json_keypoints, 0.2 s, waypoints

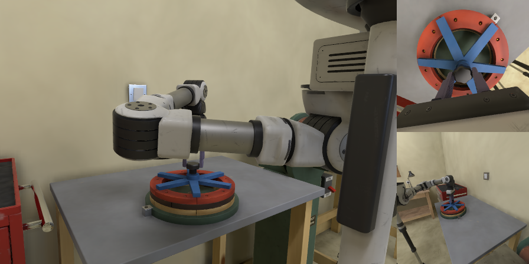R 645 41 130, 0 0 -100, -65 -76 0, 41. Base. Camera -7 499 351, 80 -58 -15, -59 -81 3
{"arm": {"points": [645.7, 41.5, 249.5, 665.3, 64.6, 129.4, 625.6, 17.8, 129.6]}, "base": [0.0, 0.0, 0.000]}

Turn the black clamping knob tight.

{"arm": {"points": [645.6, 40.4, 249.5, 669.2, 69.1, 129.6, 621.8, 13.0, 129.4]}, "base": [-0.2, 0.0, 0.000]}
